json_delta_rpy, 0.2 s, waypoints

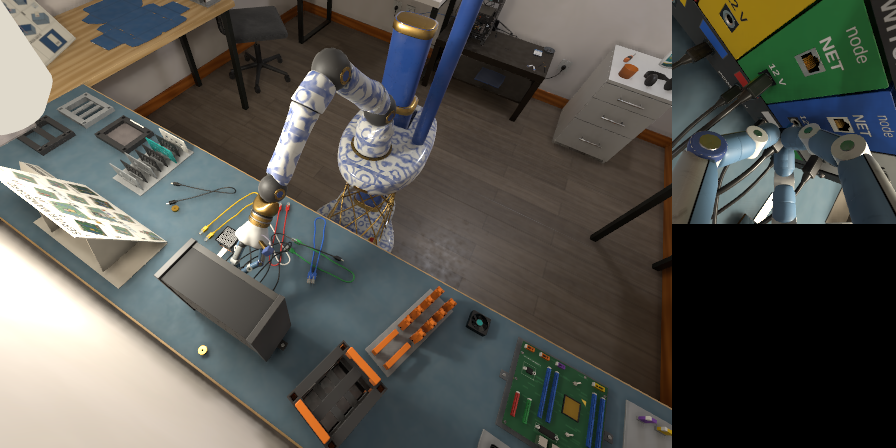R 725 -127 131, 72 -7 -69, 26 -89 36, 6, tips 0 -13 145, 5 3 143, -12 7 145. Base. Camera 937 221 953, -49 -18 -85, -45 89 7

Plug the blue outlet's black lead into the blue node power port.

{"arm": {"position": {"x": 1.7, "y": -1.0, "z": 0.6}, "rotation": {"roll": -0.2, "pitch": 0.7, "yaw": 0.5}, "grip": 0.00, "thumb": {"thumb_x": 0.0, "thumb_y": 4.5, "thumb_z": -2.1}, "index": {"index_x": 2.0, "index_y": 1.0, "index_z": 1.0}, "middle": {"middle_x": 4.0, "middle_y": -6.0, "middle_z": -3.0}}, "base": {"forward": 0.1, "left": 0.0, "turn_left": 0.0}}
